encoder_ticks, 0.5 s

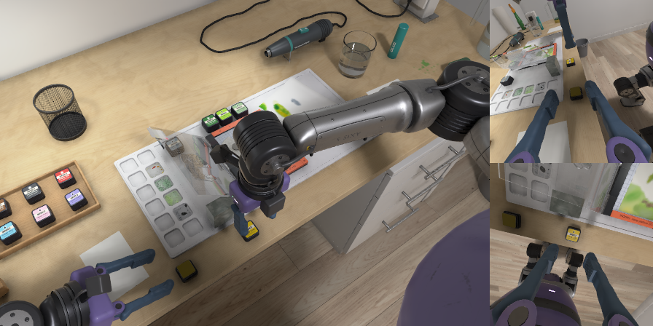R joints 90 22 -87 99 -89 93 -102, 452 -55 89, 0 1 -100, 0 -100 -1, 44. L joints 61 59 -73 104 135 -48 107, 466 138 77, 2 -91 -41, -100 -2 0, 46. Torso joints 92. Camera 204 158 726, 46 -34 -82, -56 -83 3
3074,2296,1058,3179,1030,3102,886,44,2739,2716,1222,3226,3581,1496,3265,46,92

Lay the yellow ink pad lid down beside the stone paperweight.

3116,2296,1093,3200,1080,3146,911,100,2765,2758,1256,3233,3613,1439,3279,100,92
